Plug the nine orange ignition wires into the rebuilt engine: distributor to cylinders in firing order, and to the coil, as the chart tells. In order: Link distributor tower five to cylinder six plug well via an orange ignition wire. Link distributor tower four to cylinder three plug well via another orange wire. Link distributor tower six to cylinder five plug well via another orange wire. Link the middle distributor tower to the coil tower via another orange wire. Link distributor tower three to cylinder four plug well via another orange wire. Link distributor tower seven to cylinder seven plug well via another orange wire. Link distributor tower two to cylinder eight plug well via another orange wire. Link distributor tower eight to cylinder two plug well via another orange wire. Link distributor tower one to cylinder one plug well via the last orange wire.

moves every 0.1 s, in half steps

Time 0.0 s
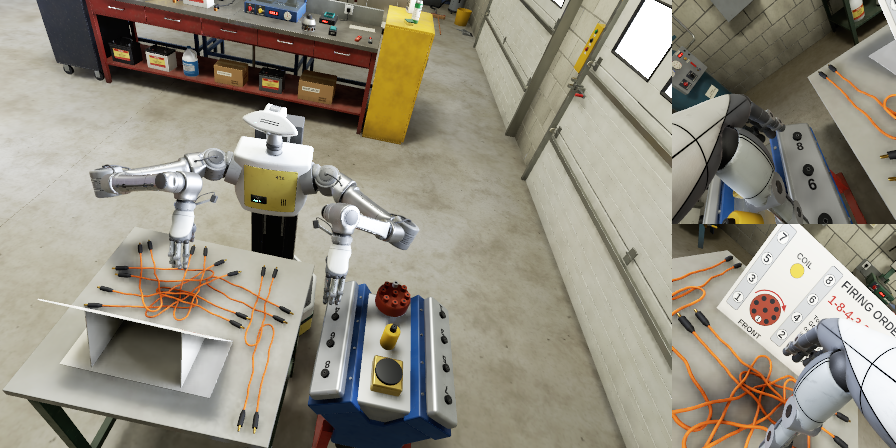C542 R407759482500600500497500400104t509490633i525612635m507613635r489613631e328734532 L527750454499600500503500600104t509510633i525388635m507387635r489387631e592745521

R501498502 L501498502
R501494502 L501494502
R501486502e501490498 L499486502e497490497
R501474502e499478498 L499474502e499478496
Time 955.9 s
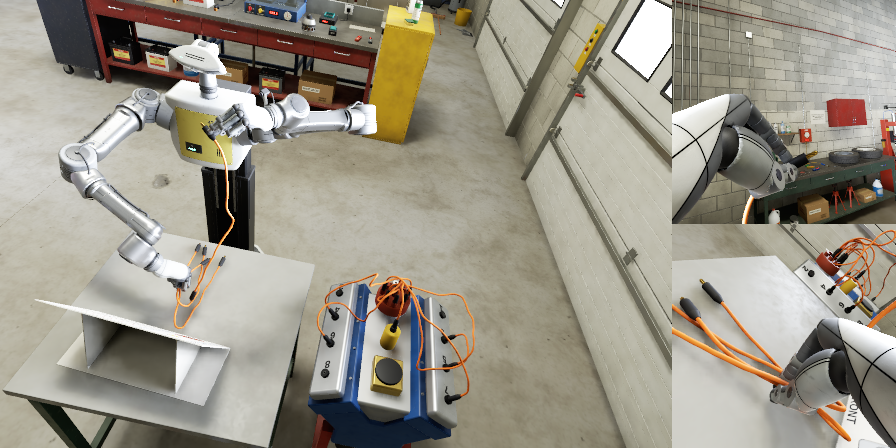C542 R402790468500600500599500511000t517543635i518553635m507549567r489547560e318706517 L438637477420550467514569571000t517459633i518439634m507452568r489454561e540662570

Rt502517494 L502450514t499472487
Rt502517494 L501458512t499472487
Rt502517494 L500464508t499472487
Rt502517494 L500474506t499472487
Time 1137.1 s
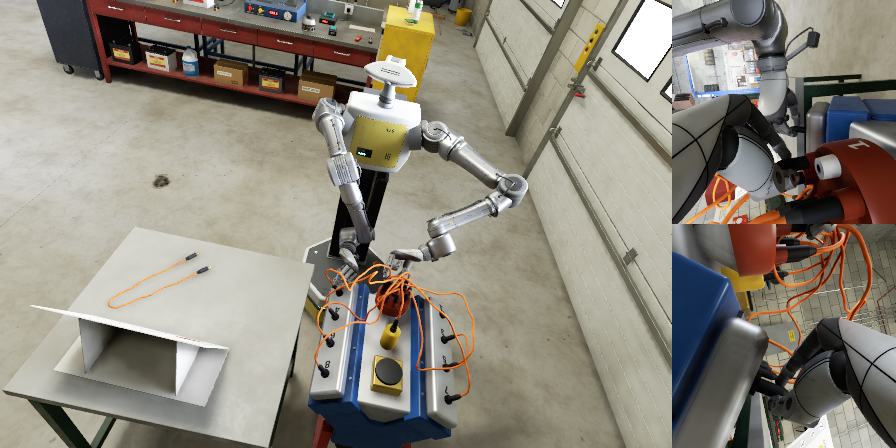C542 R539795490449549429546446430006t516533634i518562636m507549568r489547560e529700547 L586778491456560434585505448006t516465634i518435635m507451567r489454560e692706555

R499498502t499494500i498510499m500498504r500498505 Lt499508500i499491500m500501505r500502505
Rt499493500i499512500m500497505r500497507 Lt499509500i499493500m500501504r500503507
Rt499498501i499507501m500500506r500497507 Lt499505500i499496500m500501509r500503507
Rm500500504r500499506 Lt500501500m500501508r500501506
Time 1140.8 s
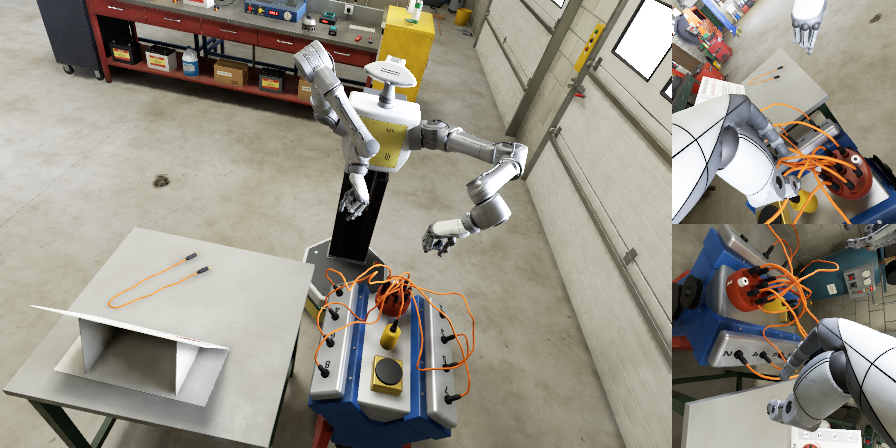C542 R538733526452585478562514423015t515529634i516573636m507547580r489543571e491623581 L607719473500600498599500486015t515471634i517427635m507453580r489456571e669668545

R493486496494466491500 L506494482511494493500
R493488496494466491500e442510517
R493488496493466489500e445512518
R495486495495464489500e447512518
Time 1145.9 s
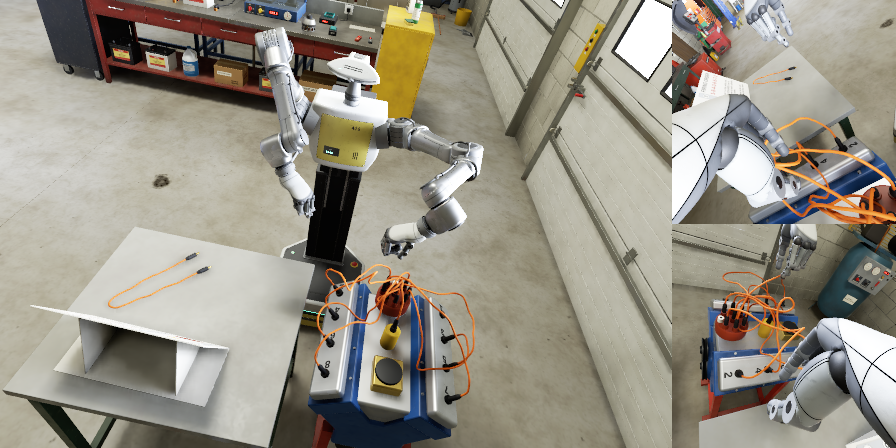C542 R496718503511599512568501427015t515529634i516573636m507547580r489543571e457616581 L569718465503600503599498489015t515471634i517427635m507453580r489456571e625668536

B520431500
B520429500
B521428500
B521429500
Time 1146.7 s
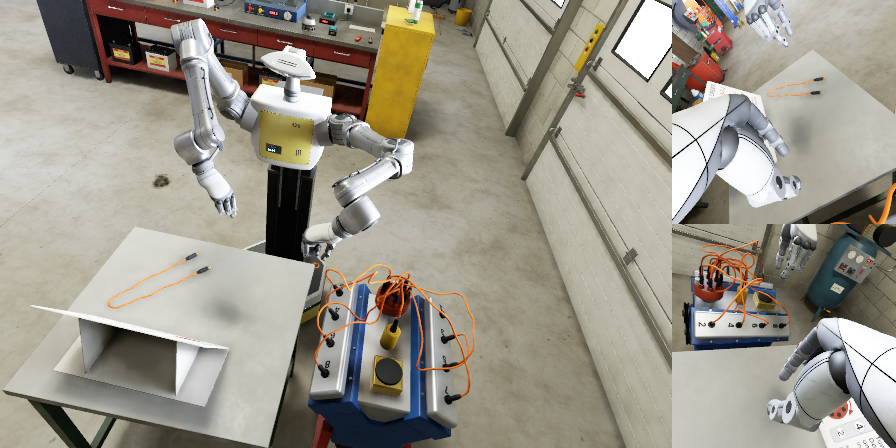C542 R436718493512599512568501427015t515529634i516573636m507547580r489543571e397616572 L509718455503600503599497489015t515471634i517427635m507453580r489456571e566668527

B517442500
B516447500
B514453500
B512459500
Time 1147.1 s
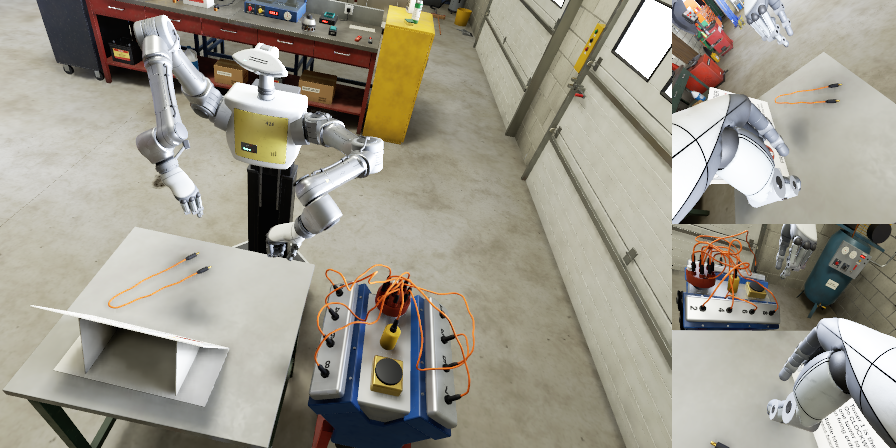C542 R415718490512599512568501427015t515529634i516573636m507547580r489543571e374616568 L488718451503600503599497489015t515471634i517427635m507453580r489456571e543668523

B510466500
B508473500
B505481500
B503489500
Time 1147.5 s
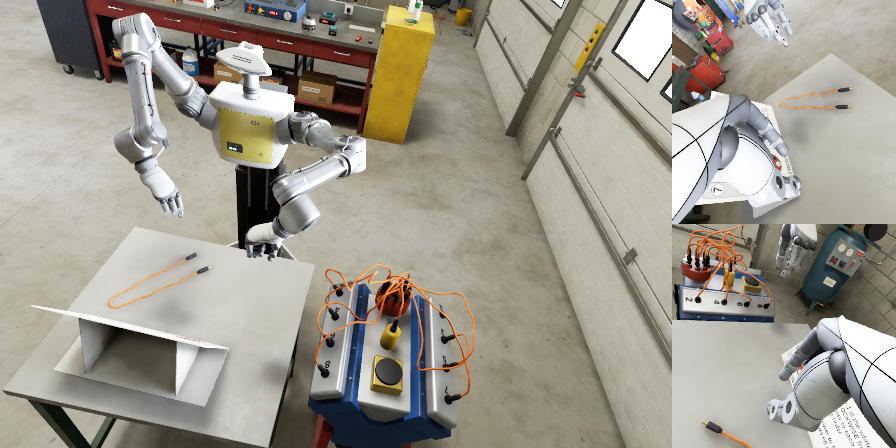C542 R401718488512599512568501427015t515529634i516573636m507547580r489543571e362616566 L474718449503600503599497489015t515471634i517427635m507453580r489456571e531668521

hold
hold
hold
hold
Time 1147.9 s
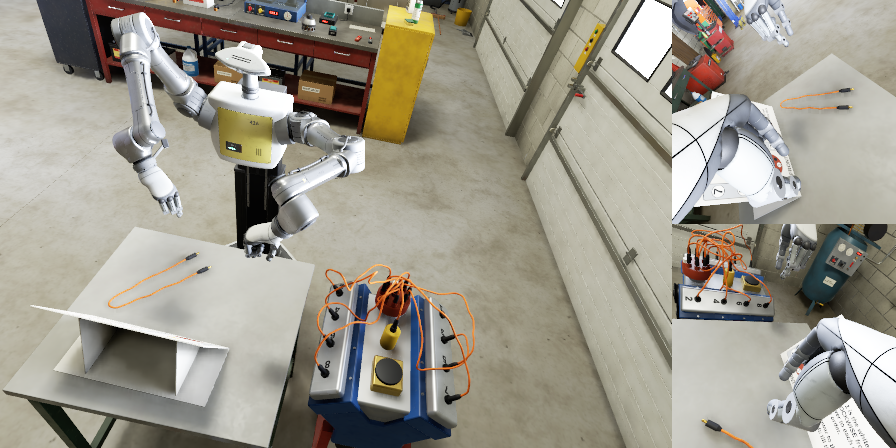C542 R400718488512599512568501427015t515529634i516573636m507547580r489543571e361616566 L473718449503600503599498489015t515471634i517427635m507453580r489456571e530668521

hold
hold
hold
hold
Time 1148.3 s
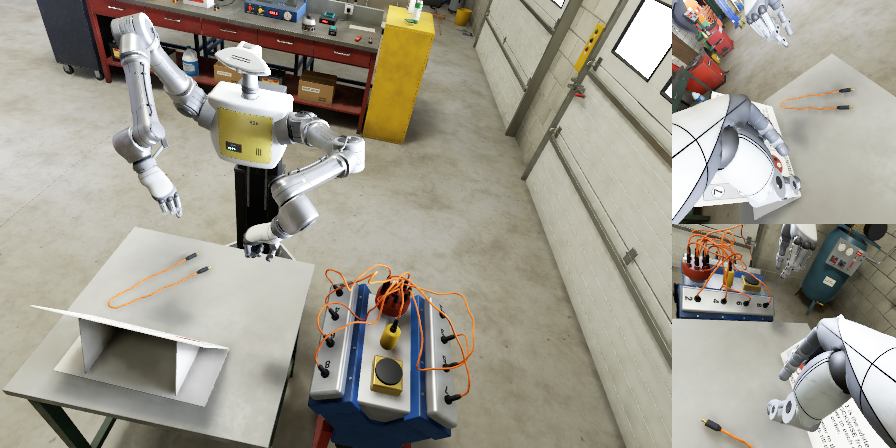C542 R400718488512599512568501427015t515529634i516573636m507547580r489543571e361616566 L472718449503600503599498489015t515471634i517427635m507453580r489456571e530668521

hold
R501512502
R499530502
R500558500499500498500
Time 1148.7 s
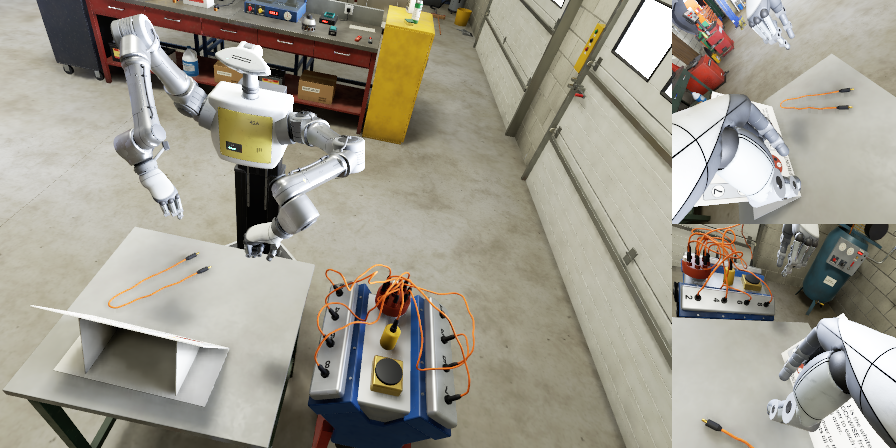C542 R400721488511599512568501427015t515529634i516573636m507547580r489543571e361618564 L473718449503600503599498489015t515471634i517427635m507453580r489456571e530668521

R499578498499498496500e491544449
R500594500e487556441
R502598499
R502598499497500497500
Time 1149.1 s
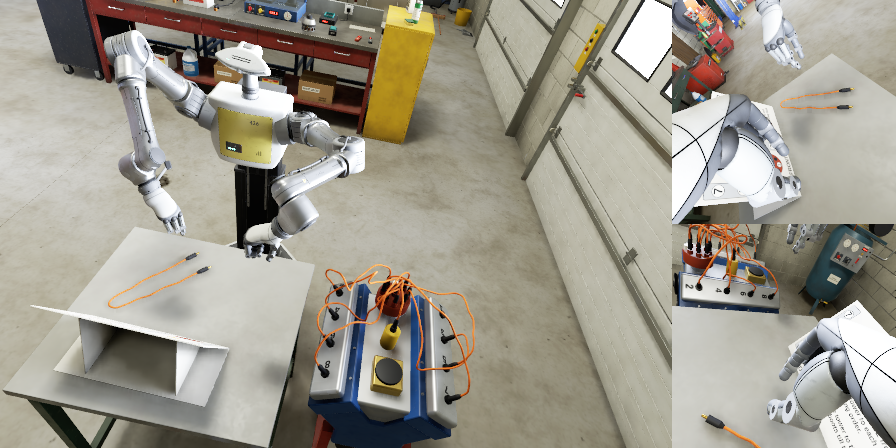C542 R401737487513598513569500427015t515529634i516573636m507547580r489543571e358628554 L473718449503600503599498489015t515471634i517427635m507453580r489456571e530668521

R502598499e477574442
R501600502
R502600499
R502598499500500500500
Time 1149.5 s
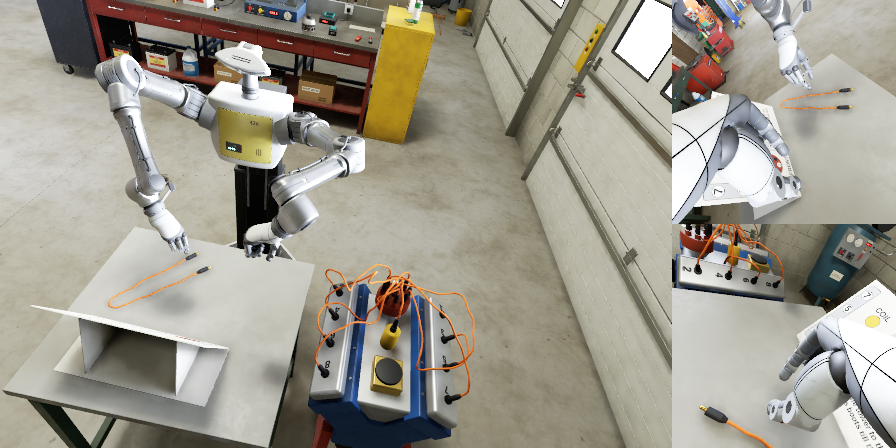C542 R402761486514598512569499427015t515529634i516573636m507547580r489543571e354642543 L473718449503600503599498489015t515471634i517427635m507453580r489456571e530668521

R504598499501500502500
R504594499
R502586499499500502500 L499498504
R500566500e507560471
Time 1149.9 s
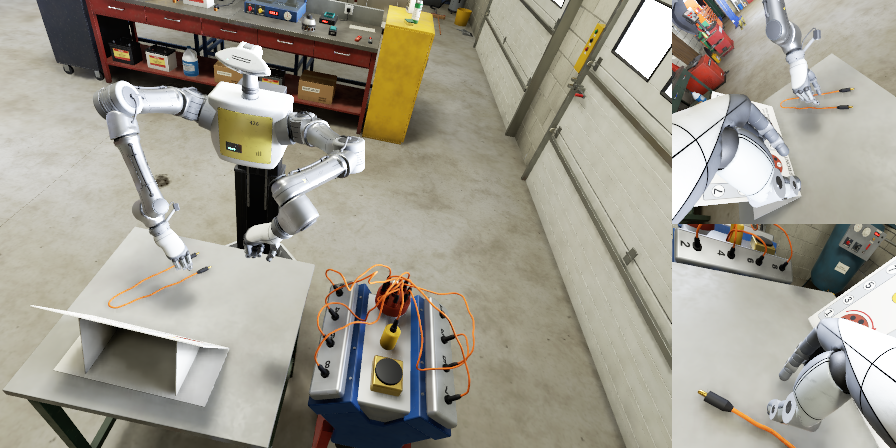C542 R402781485512598513569501427015t515529634i516573636m507547580r489543571e352658534 L473718449503600503599498489015t515471634i517427635m507453580r489456571e530668521

R501542502
R501518502
R501504502500500500500
hold
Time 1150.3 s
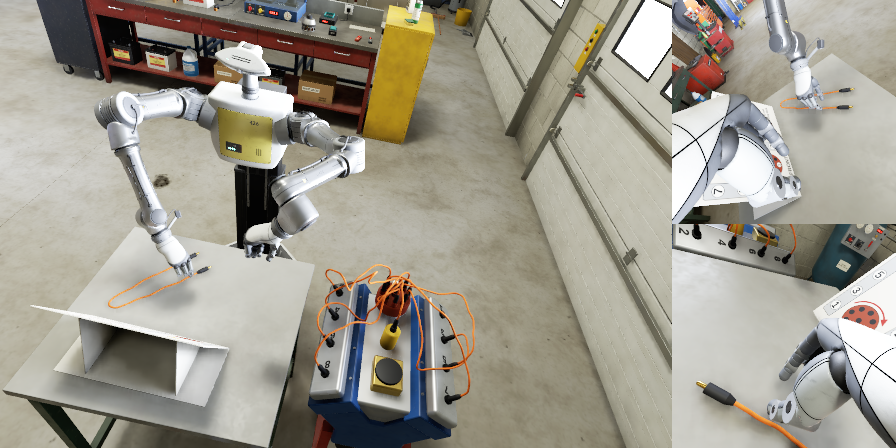C542 R402787485512599512569501428015t515529634i516573636m507547580r489543571e353663532 L473718449503600503599498489015t515471634i517427635m507453580r489456571e530668521

R499498502
R499500504
R503504510
R507508519500502500500
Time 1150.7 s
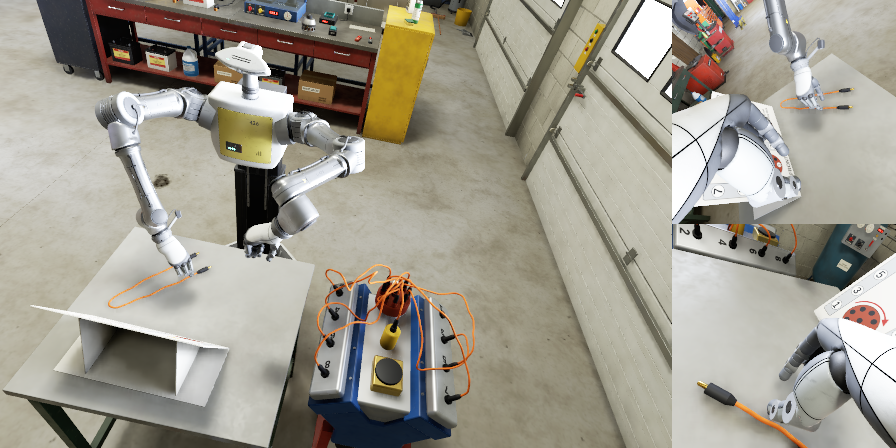C542 R403787486512599513569501428015t515529634i516573636m507547580r489543571e353664532 L473718449503600503599498489015t515471634i517427635m507453580r489456571e530668521

R516514531
R523520540500504500500
R524526545
R524530545499504498500
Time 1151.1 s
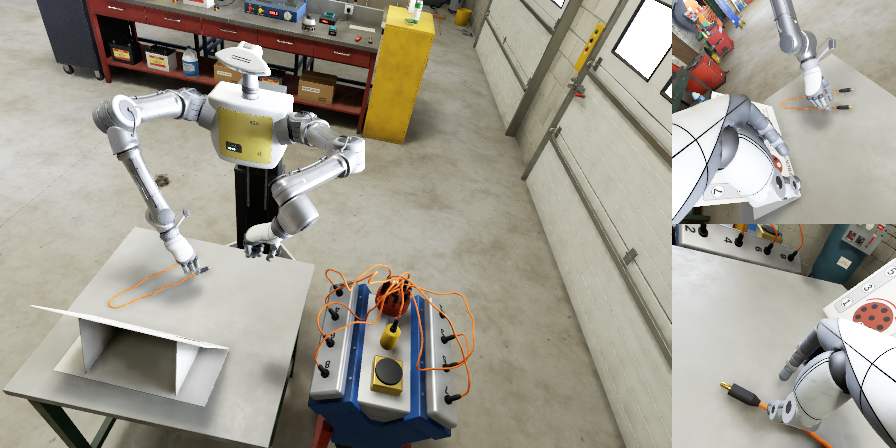C542 R407791493512599513567502426015t515529634i516573636m507547580r489543571e350667532 L473718449503600503599498489015t515471634i517427635m507453580r489456571e530668521

R522532538
R515532527
R508528516
R506524509
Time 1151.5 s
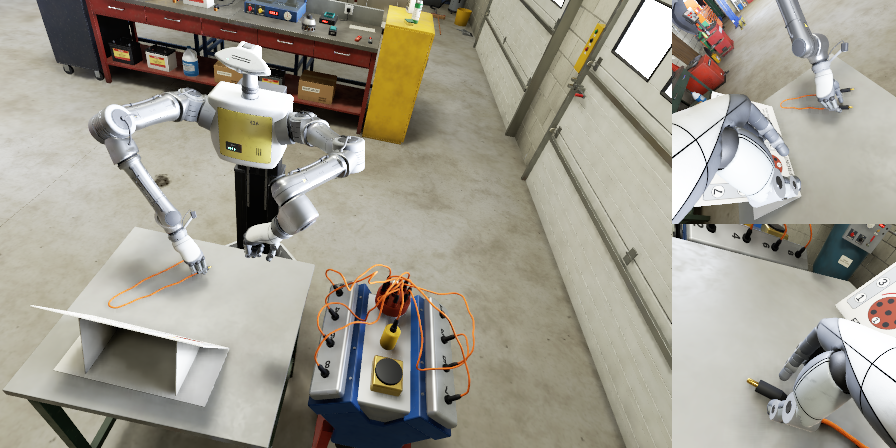C542 R410797498512598512566501425015t515529634i516573636m507547580r489543571e345676531 L473718449503600503599498489015t515471634i517427635m507453580r489456571e530668521

R502516506
R501508504
R499502502
hold
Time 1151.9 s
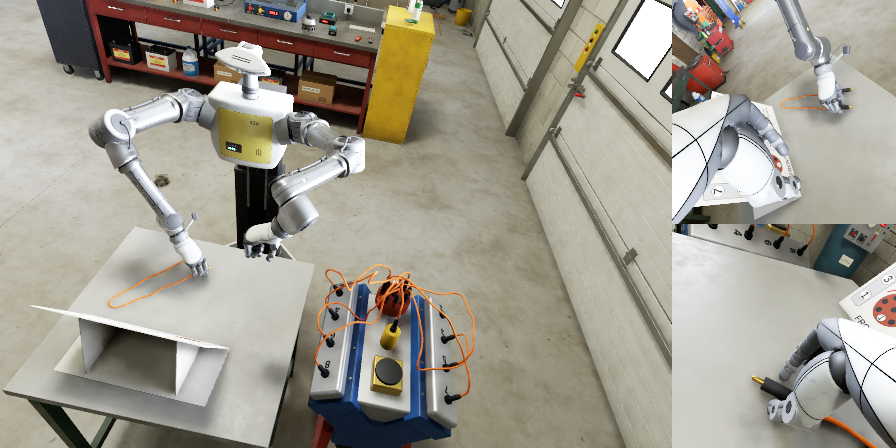C542 R411801499513598512567501425015t515529634i516573636m507547580r489543571e345679530 L473718449503600503599498489015t515471634i517427635m507453580r489456571e530668521

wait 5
Rt500502501i500496500
Rt500504501i500494500
Rt501504500
Rt501506500i501493500
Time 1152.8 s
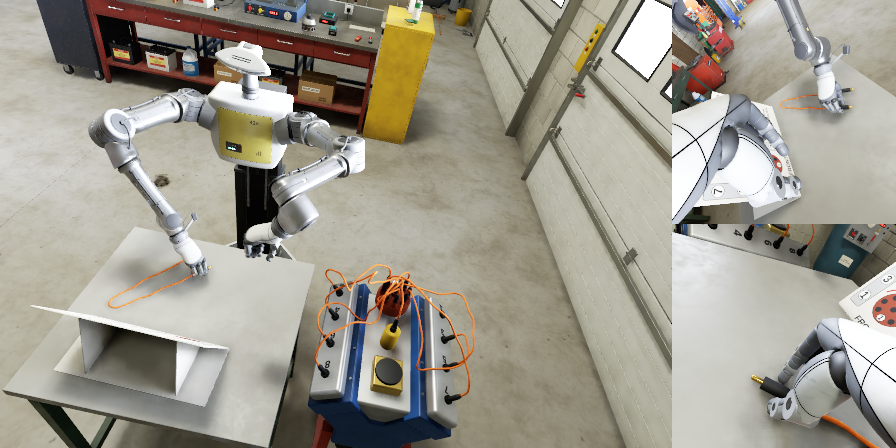C542 R411801499513598512566501425010t515531635i516568636m507547580r489543571e345679530 L473718449503600503599498489015t515471634i517427635m507453580r489456571e530668521

Rt501506500i501494500
Rt501505500i501494500
Ri501495500
Rt501514495i502486495m500500498r500500499
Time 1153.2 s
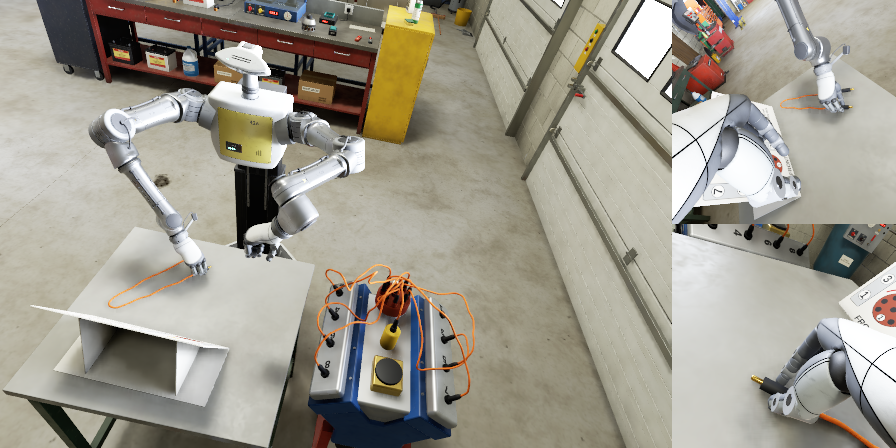C542 R411801499513598512566501425004t516535635i517564637m507547581r489543571e345679530 L473718449503600503599498489015t515471634i517427635m507453580r489456571e530668521

Rt503527489i505474488m500500496r500500497
Rt504536482i507465480
Rt504535483m500500497r500500497
Rt504534484i507467482m500500497r500500497
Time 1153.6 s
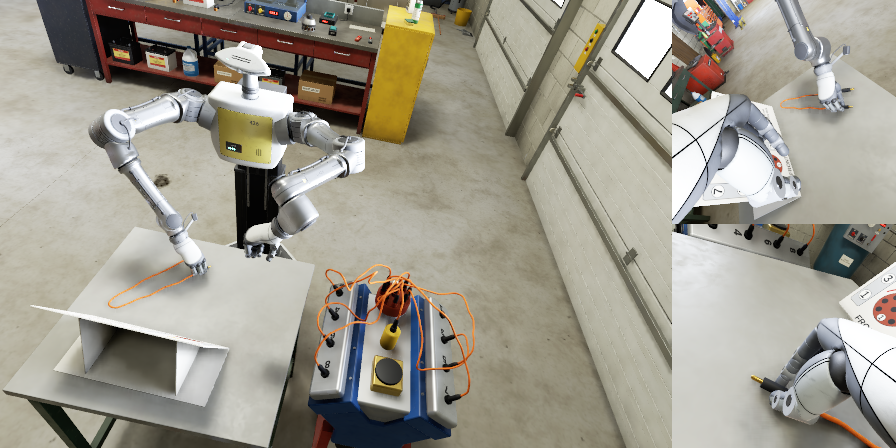C542 R411801499513598512567501425000t517539633i518560635m507547577r489543568e345679530 L473718449503600503599498489015t515471634i517427635m507453580r489456571e530668521

Rt502526489i505474487m500500497r500500497
Rt501518494i503482493m500500497r500500497
Rt501515495i503486494m500500497r500501497
R501498502t501515495m500500497r500501497
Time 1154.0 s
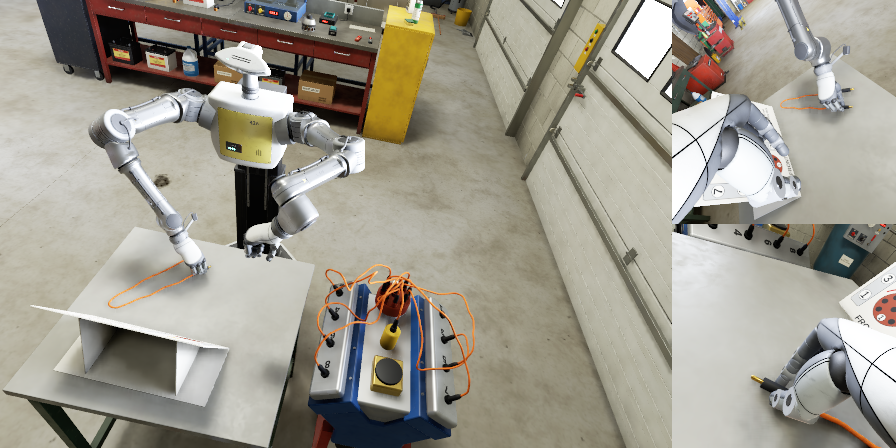C542 R411801499513598512566501425000t517538634i517560635m507547573r489544564e345679530 L473718449503600503599498489015t515471634i517427635m507453580r489456571e530668521

Rt501516495i503485494m500500497r500501497
Rt501516495m500500497
R499494502t501516495m500500497r500501498
R499490502t501516494m500501498
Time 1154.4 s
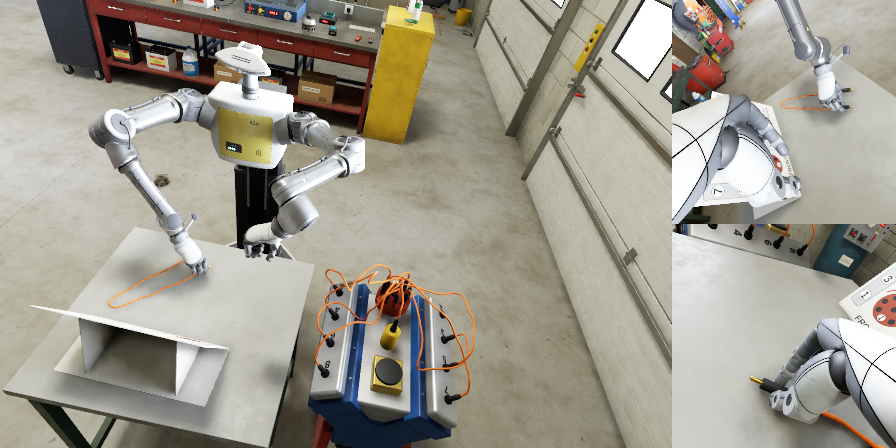C542 R411800499513598512567501425000t516538634i519561635m507547569r489545561e345678530 L473718449503600503599498489015t515471634i517427635m507453580r489456571e530668521

R499478502t501516494m500501498r500502499
R499464502t502516494
R499460502t502516495
R499466504t502516495
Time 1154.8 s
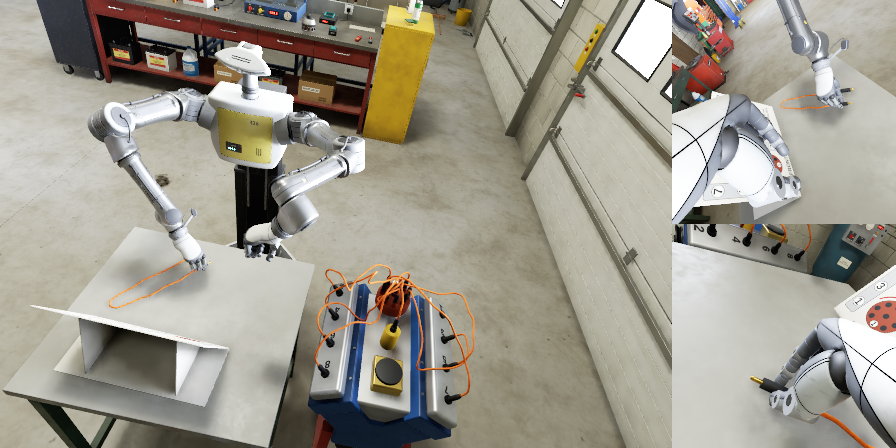C542 R411794499513598512566500425000t517538634i519561635m507548567r489547560e345673532 L473718449503600503599498489015t515471634i517427635m507453580r489456571e530668521

R501478504t502516495
R501490502t502516495
Rt502516495
hold
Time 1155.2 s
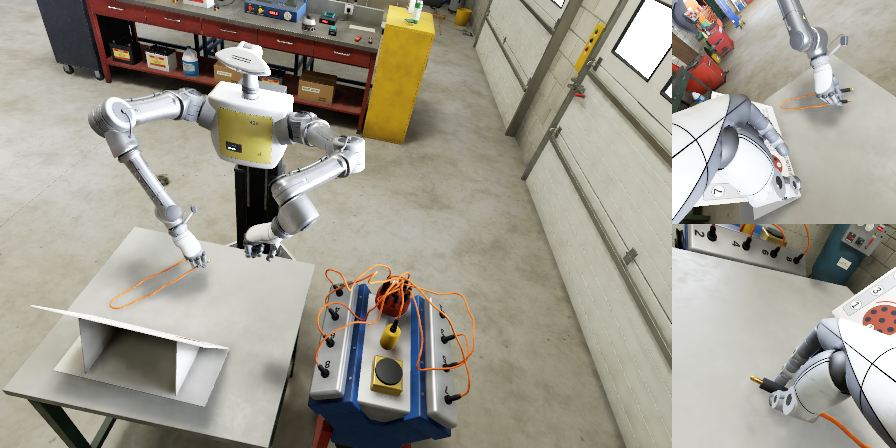C542 R411792499513598512567501425000t516538634i519561635m507548567r489547560e346670532 L473718449503600503599498489015t515471634i517427635m507453580r489456571e530668521

R499498502
hold
R499502502
R499508502
R499518502
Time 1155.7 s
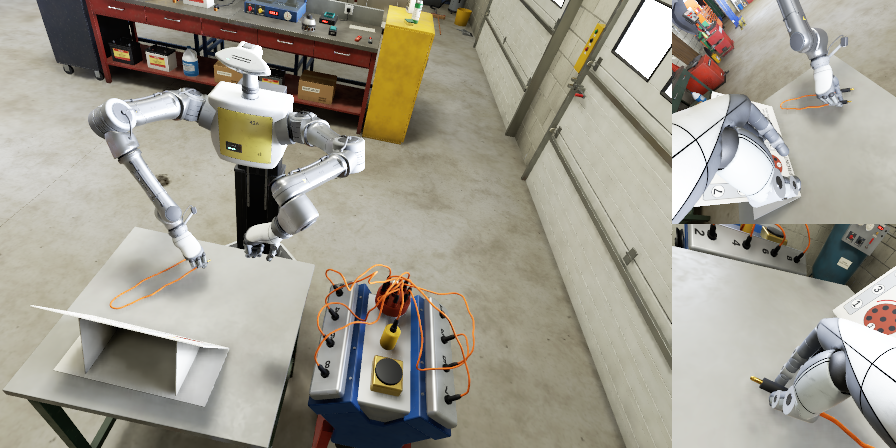C542 R411793499513598512566501425000t516538634i519561635m507548567r489547560e346671532 L473718449503600503599498489015t515471634i517427635m507453580r489456571e530668521

R499526502
R499528502
R499524502
R499518502
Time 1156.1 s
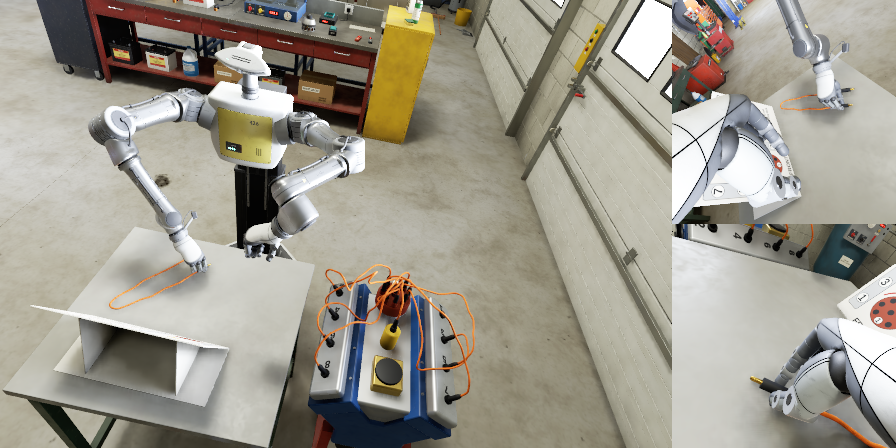C542 R411799499513598512567501425000t516538634i519561635m507548567r489547560e345676531 L473718449503600503599498489015t515471634i517427635m507453580r489456571e530668521

R499512502
hold
hold
Rt502514495i501486495
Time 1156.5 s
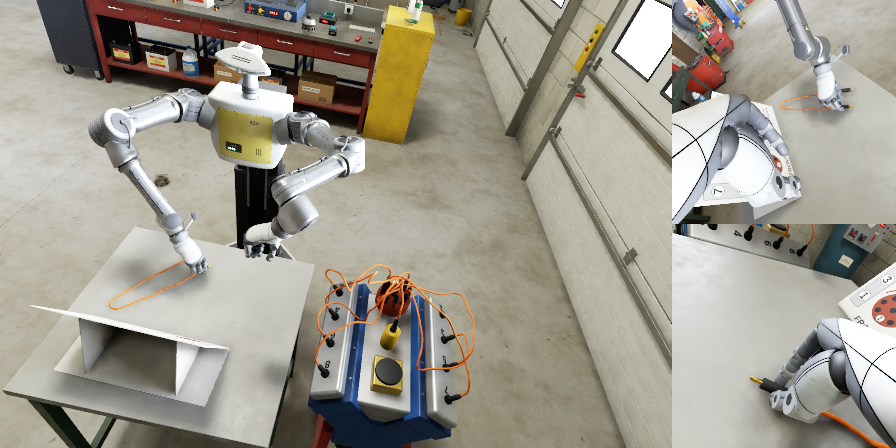C542 R411800499513598512567501425000t516538634i519561635m507548567r489547560e345678530 L473718449503600503599498489015t515471634i517427635m507453580r489456571e530668521

Rt501507498i500494498
Rt500499500i501500500
Ri501500500
Ri501500500
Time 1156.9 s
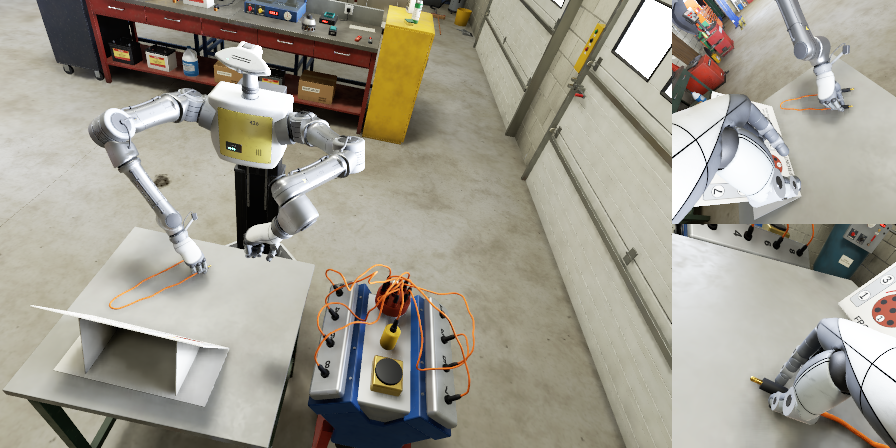C542 R411800499513598512567501425004t516536634i518563636m507548567r489547560e345678530 L473718449503600503599498489015t515471634i517427635m507453580r489456571e530668521

Rt500500499i500500499
Rt500499499i500501499
Rt499495499i499506499m500500502r500499502
Rt498492500i498510500r500498505
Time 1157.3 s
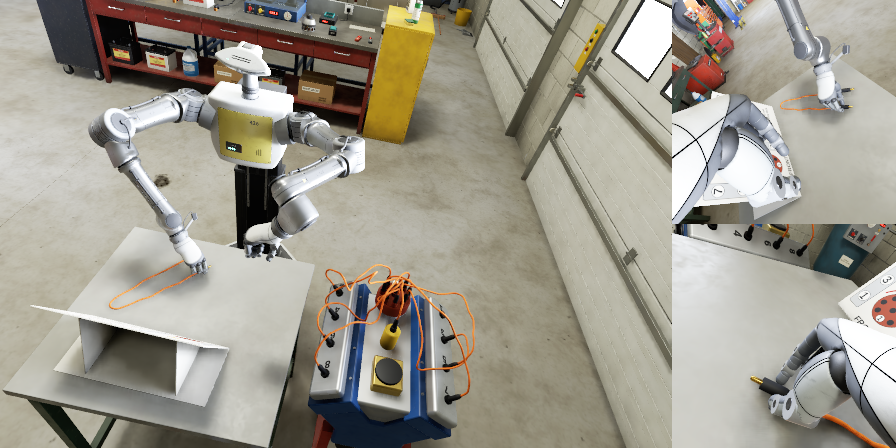C542 R411800499513598512567501425008t516533634i518566635m507548568r489546561e345678531 L473718449503600503599498489015t515471634i517427635m507453580r489456571e530668521

Rm500500506r500497507
Rt500497501i499504501m500500506r500498507
Rm500500506r500499506
Ri500499500
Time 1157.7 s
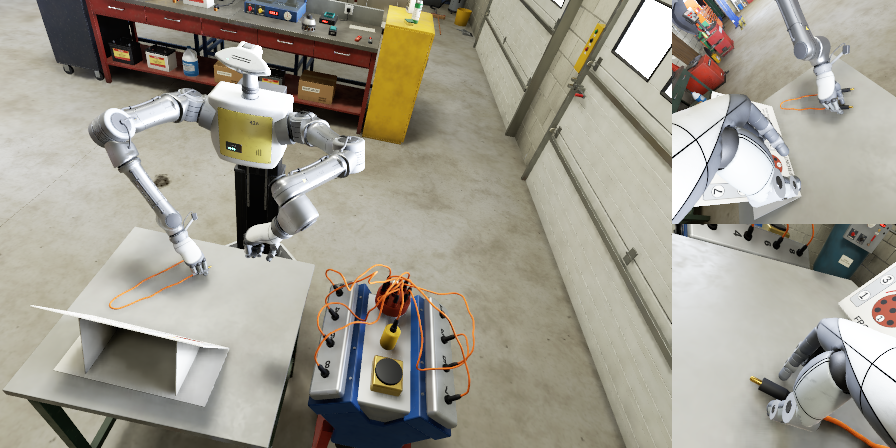C542 R411800499513598512567501425017t515528634i517573636m507548575r489543570e345678531 L473718449503600503599498489015t515471634i517427635m507453580r489456571e530668521

Rm499500502
Rm499500502r500500501
Rm500500502
Rm500500502
Rm500500502
hold
Rm500500502
Rm500499501
Rm500499501
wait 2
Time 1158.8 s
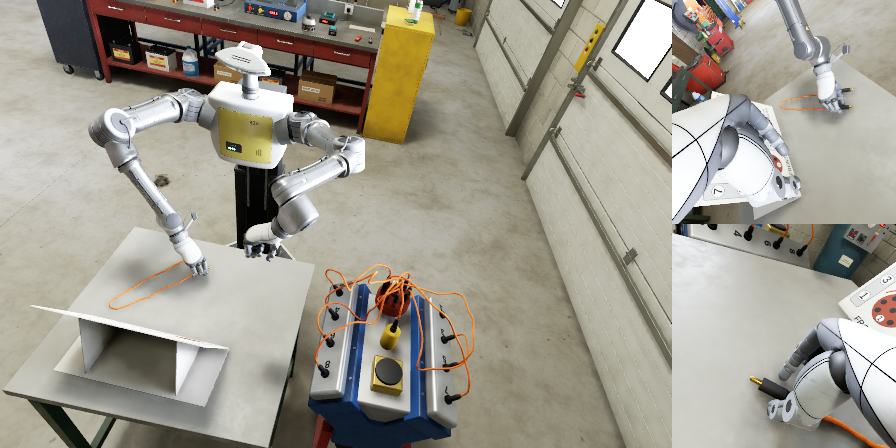C542 R411800499513598512567501425015t515528634i517573635m507547580r489543571e345678530 L473718449503600503599498489015t515471634i517427635m507453580r489456571e530668521

R496496501
R493490496
R482482488
R475472482
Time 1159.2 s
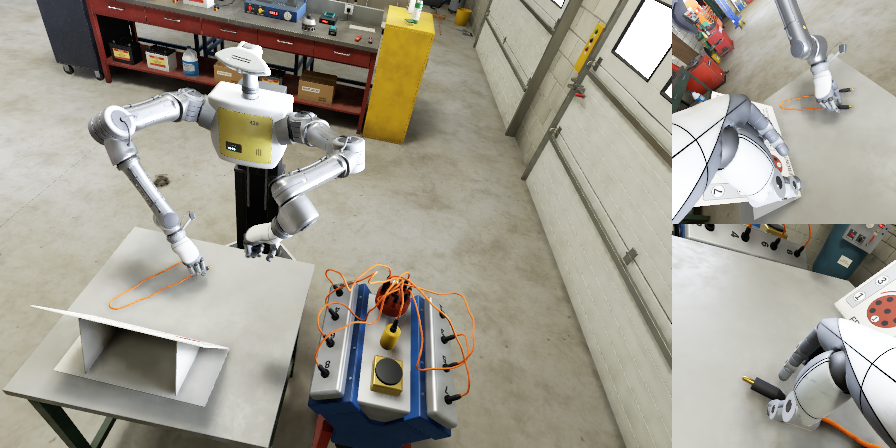C542 R409798497513598512566501425015t515528634i517573635m507547580r489543571e345676531 L473718449503600503599498489015t515471634i517427635m507453580r489456571e530668521

R469466477
R466462474
R466464474
R469466475
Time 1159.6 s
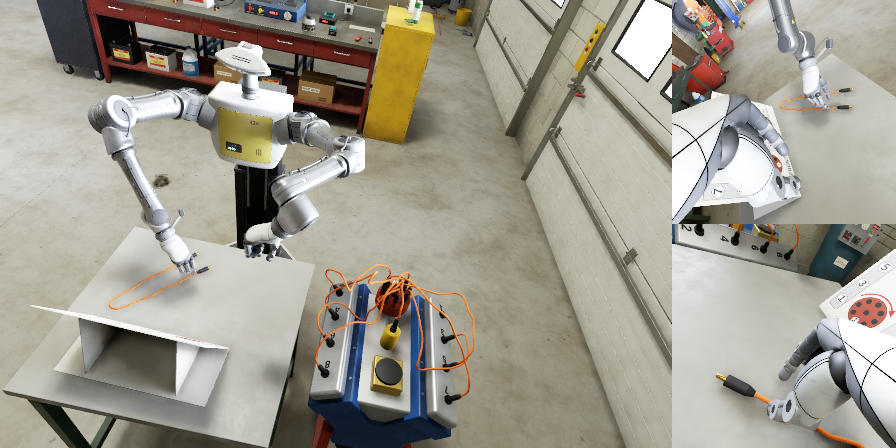C542 R402790491513598512566500425015t515528634i517573635m507547580r489543571e346668533 L473718449503600503599498489015t515471634i517427635m507453580r489456571e530668521

R475472482501500502500
R482480488
R491488496
R496494499
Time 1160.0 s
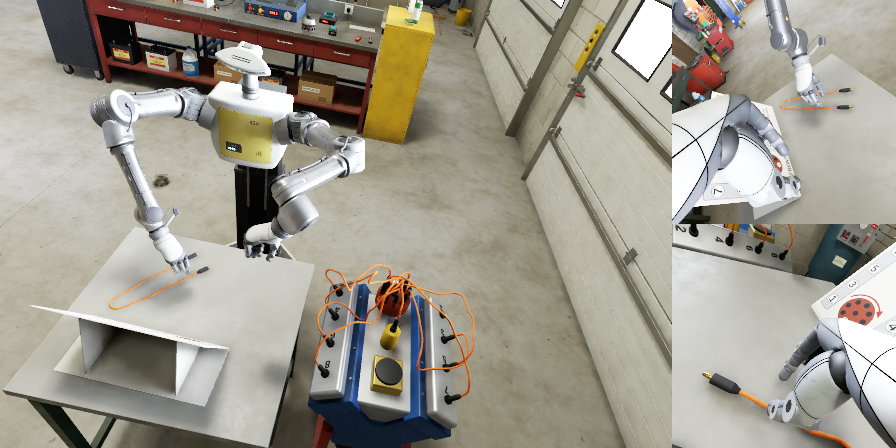C542 R399787488512598512566501425015t515528634i517573635m507547580r489543571e349663533 L473718449503600503599498489015t515471634i517427635m507453580r489456571e530668521

hold
hold
R504504507
R512508513
R525514525
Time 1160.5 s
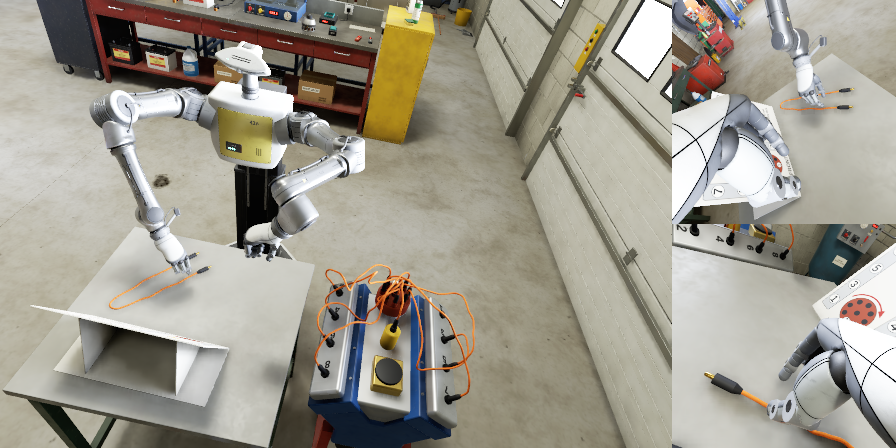C542 R400788489512598513566501425015t515528634i517573635m507547580r489543571e349664533 L473718449503600503599498489015t515471634i517427635m507453580r489456571e530668521

R533520533
R539526537
R536528536
R530530529
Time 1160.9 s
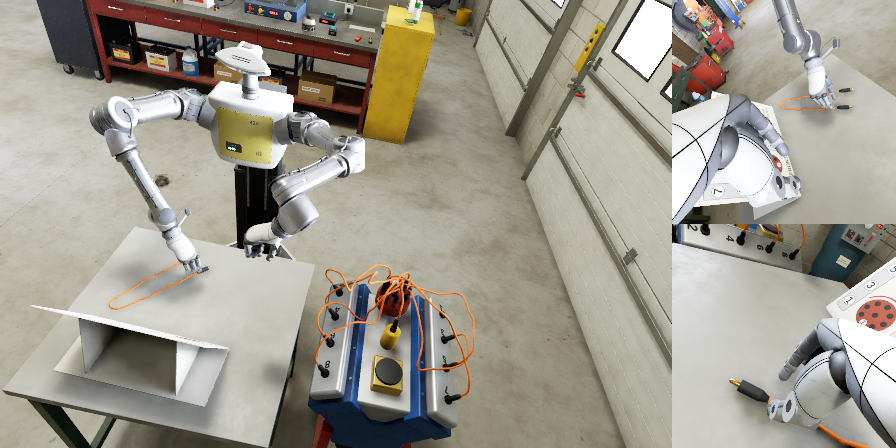C542 R408793496512599512566502425015t515528634i517573635m507547580r489543571e347670532 L473718449503600503599498489015t515471634i517427635m507453580r489456571e530668521

R523532523
R512530515
R507524511
R503516505
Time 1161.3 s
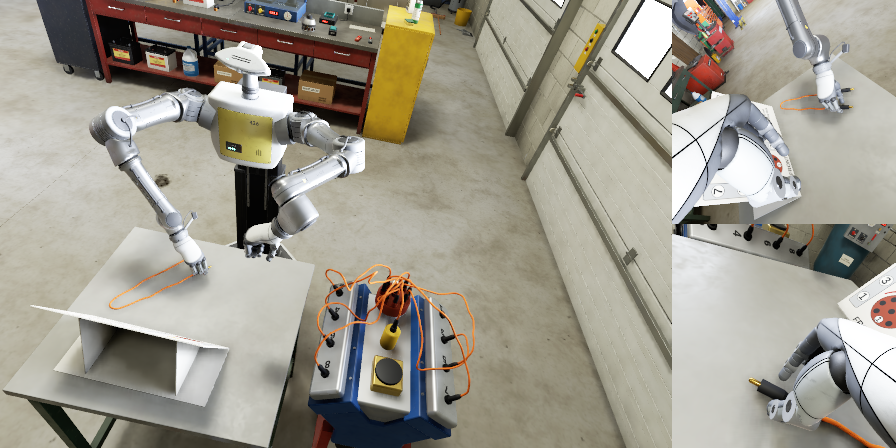C542 R411799499512598513566502425015t515528634i517573635m507547580r489543571e346677530 L473718449503600503599498489015t515471634i517427635m507453580r489456571e530668521

R499510504
hold
R499500502
Ri499500500
hold
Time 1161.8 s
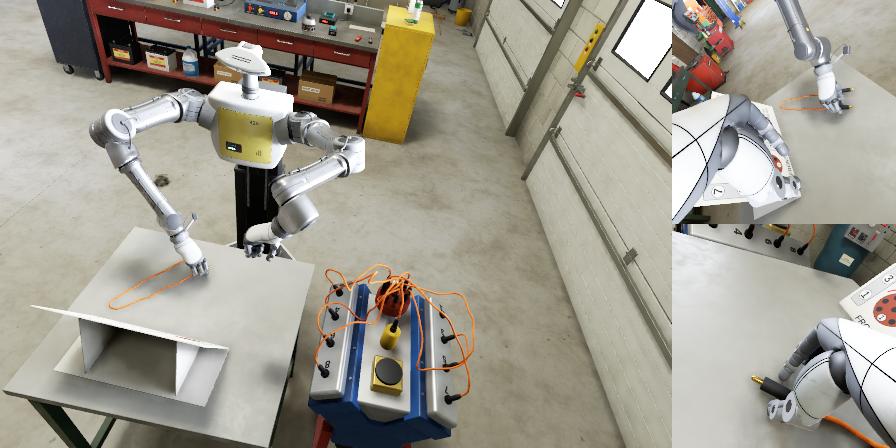C542 R411801499512598512566501425015t515528634i516572635m507547580r489543571e345678530 L473718449503600503599498489015t515471634i517427635m507453580r489456571e530668521

hold
hold
R499498502t500501499
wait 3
Rt500500501i500498500
Rt500503501i500495500
hold
Rt501505500i501494500
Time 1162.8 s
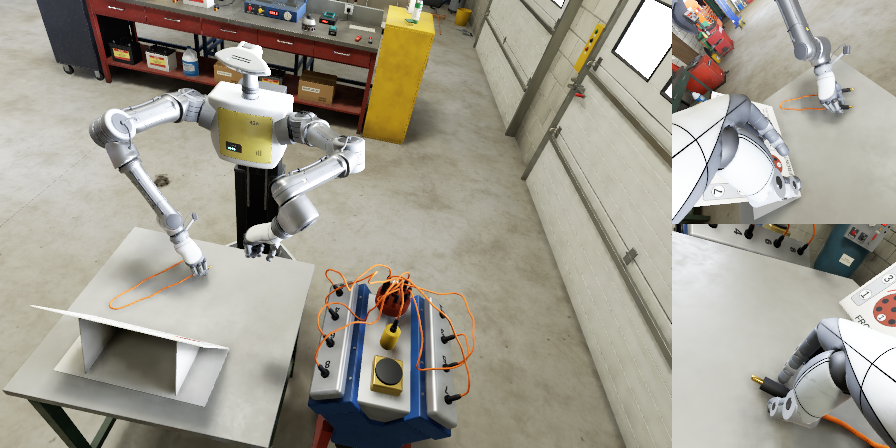C542 R411801499512598512566501425010t515532635i516568636m507547580r489543571e345678530 L473718449503600503599498489015t515471634i517427635m507453580r489456571e530668521

Rt501505500i501494500
Rt501505500i501494500
Rt501505500i501494500
Rt501506498i501493498
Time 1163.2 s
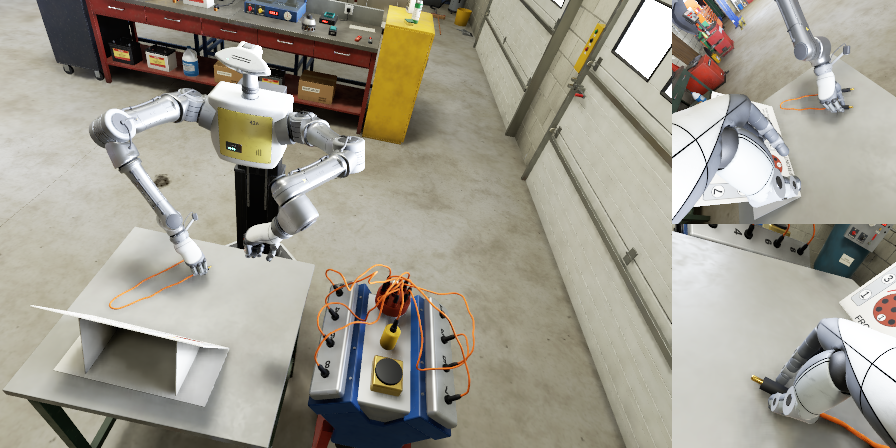C542 R411800499512598512566501425004t516535635i517564636m507547580r489543571e345678530 L473718449503600503599498489015t515471634i517427635m507453580r489456571e530668521

Rt502520493i503481492m500500498r500500497
Rt504532486i506469484m500500496
Rt504535483i506467482r500500497
Rt504535483m500500497r500500497
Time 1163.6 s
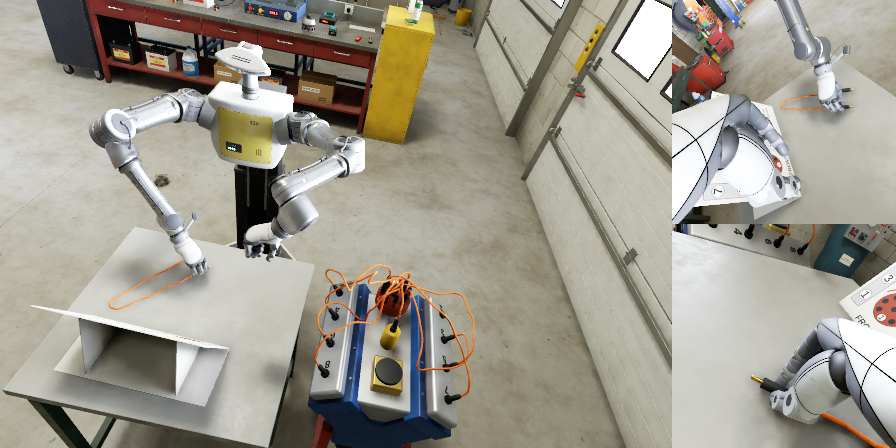C542 R411801499512598512566501425000t517539633i518560635m507547576r489544568e345678530 L473718449503600503599498489015t515471634i517427635m507453580r489456571e530668521

Rt504534484m500500497r500500497
Rt503532485i506468483m500500497r500500497
Rt504532485m500500497r500501497
Rt504532485m500500497r500501497
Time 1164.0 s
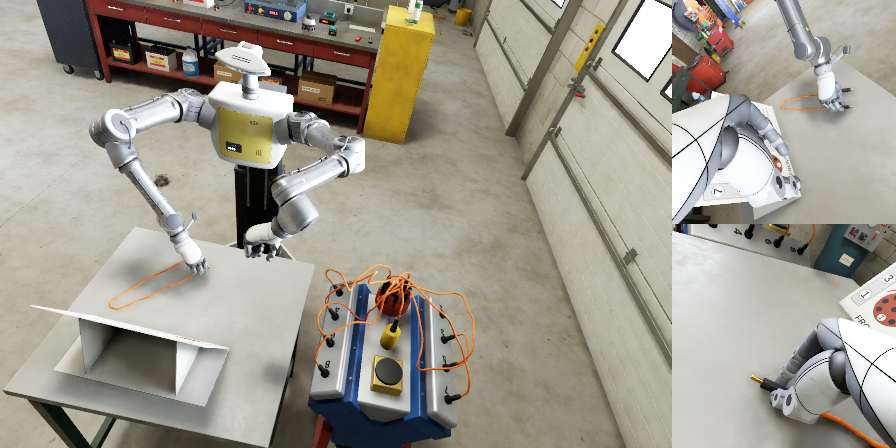C542 R411801499512598512566501425000t517539633i518560635m507547573r489544564e345678530 L473718449503600503599498489015t515471634i517427635m507453580r489456571e530668521

R501498504t503533484m500500497r500501497
Rt503533484m500500497r500501497
Rt503533484m500500497
R499492502t503533484m500501498r500501499
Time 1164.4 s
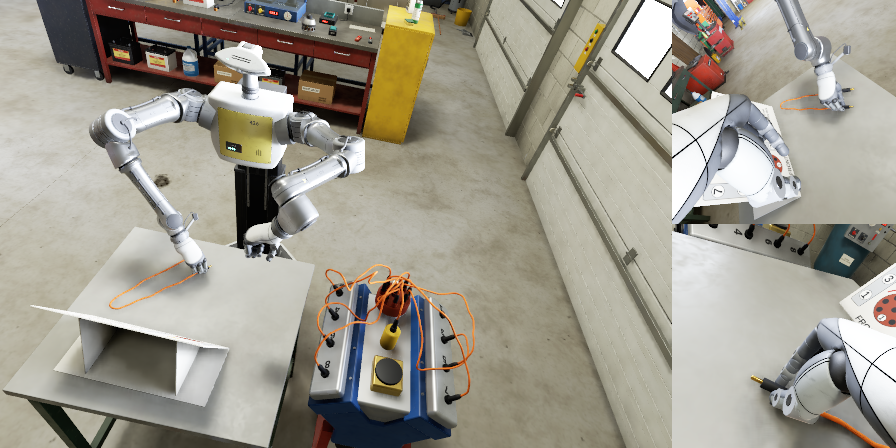C542 R411801499512598512566501425000t517539633i518560635m507547569r489545561e345678530 L473718449503600503599498489015t515471634i517427635m507453580r489456571e530668521

R499486502t503533484m500501498r500501499
R499470502t503533484
R499460502t503533484
R499462502t503533484
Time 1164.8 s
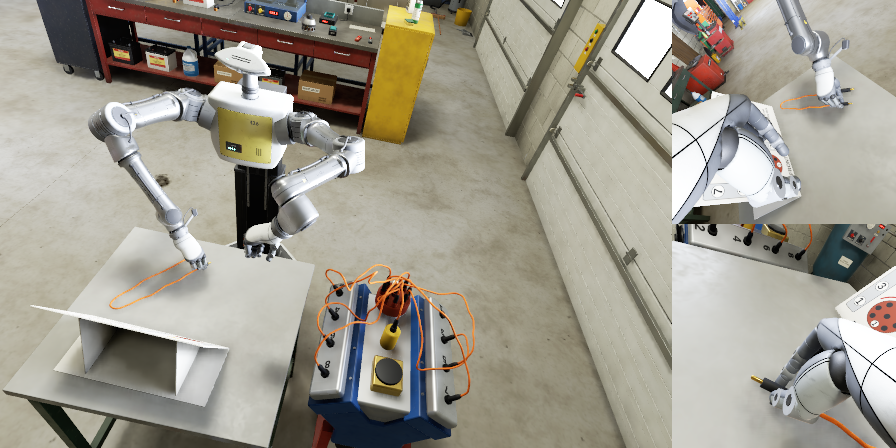C542 R411794499512599512567501425000t517539633i518560635m507548568r489546560e346673531 L473718449503600503599498489015t515471634i517427635m507453580r489456571e530668521

R499472502t503533484
R501484502t503533484
Rt503533484
R499498502t503532484
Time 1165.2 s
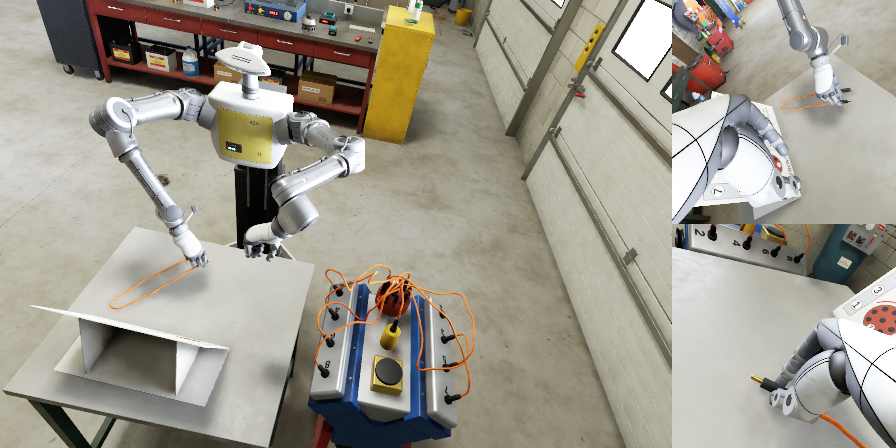C542 R411792499512598512566501425000t517539633i518560635m507548568r489546560e347669532 L473718449503600503599498489015t515471634i517427635m507453580r489456571e530668521

Rt503532484
Rt503532484
Rt503532485
Rt503532485i506468482
R499496502499498498500t503532485
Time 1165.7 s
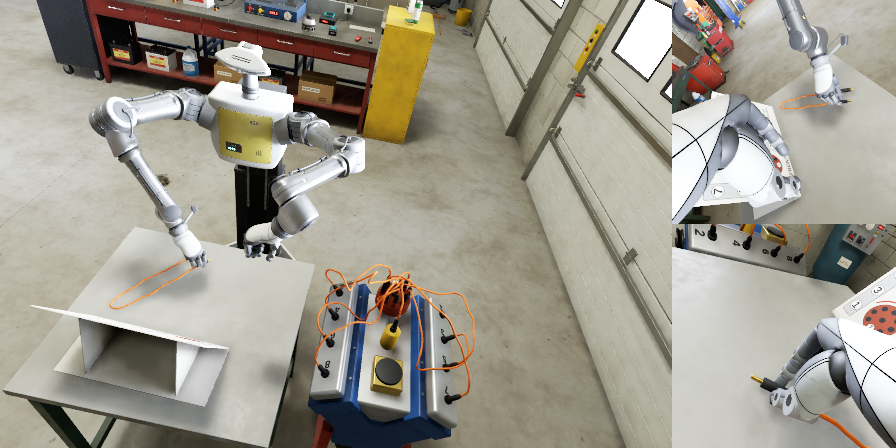C542 R411792499512598512566501425000t517539633i518560635m507548568r489546560e347669532 L473718449503600503599498489015t515471634i517427635m507453580r489456571e530668521

R499488502499498496500t503532485
R498476501501496489500t503532485
R500462500504494484500t503532485
R498446501505492478500t503532485i506468482
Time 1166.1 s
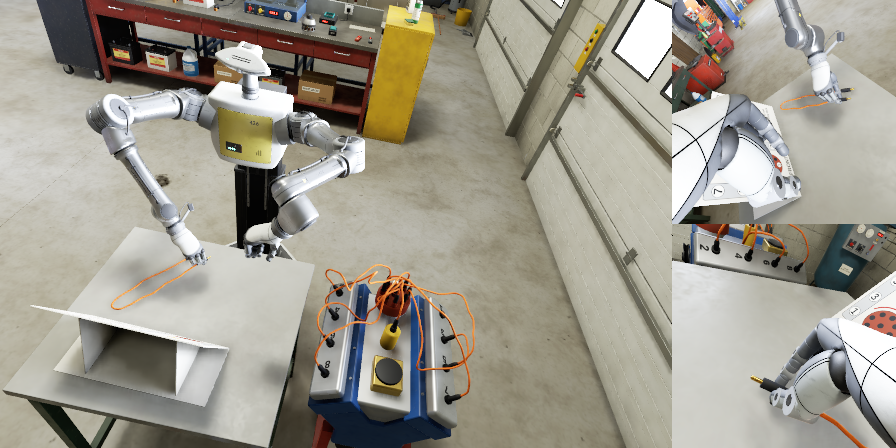C542 R412787499518597514569498427000t517539633i518560635m507548568r489546560e344667534 L473718449503600503599498489015t515471634i517427635m507453580r489456571e530668521

R498432499506490474500t503532485
R498424499508488469500t503532485
R499420498510488466500t503532485e484480517
R501420498509488464500t503532485e481486515
